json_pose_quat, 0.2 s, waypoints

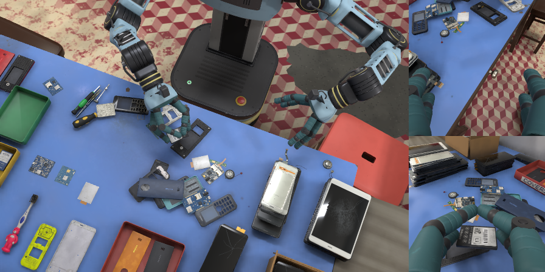R 621 30 851, 52 72 -45, 82 -58 1, 0, tips 19 -6 131, 19 8 131, -19 34 131, -19 -32 131. L 470 295 829, 45 -62 -64, -84 -54 -7, 112, tips 19 66 131, 19 -66 131, -19 -66 131, -19 66 131. Camera 1030 204 1867, -38 -10 -92, -36 93 5
{"right": {"position": [0.621, 0.030, 0.851], "rotation": [0.234, -0.756, -0.395, -0.467], "gripper": 0.000, "thumb": [0.019, -0.006, 0.131], "index": [0.019, 0.008, 0.131], "middle": [-0.019, 0.034, 0.131], "ring": [-0.019, -0.032, 0.131]}, "left": {"position": [0.470, 0.295, 0.829], "rotation": [0.175, 0.788, -0.449, 0.384], "gripper": 0.112, "thumb": [0.019, 0.066, 0.131], "index": [0.019, -0.066, 0.131], "middle": [-0.019, -0.066, 0.131], "ring": [-0.019, 0.066, 0.131]}}

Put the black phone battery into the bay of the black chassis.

{"right": {"position": [0.606, 0.047, 0.843], "rotation": [0.296, -0.712, -0.476, -0.424], "thumb": [0.019, -0.005, 0.131], "index": [0.019, 0.006, 0.130], "middle": [-0.019, 0.030, 0.130], "ring": [-0.019, -0.030, 0.130]}, "left": {"rotation": [0.174, 0.787, -0.450, 0.384]}}
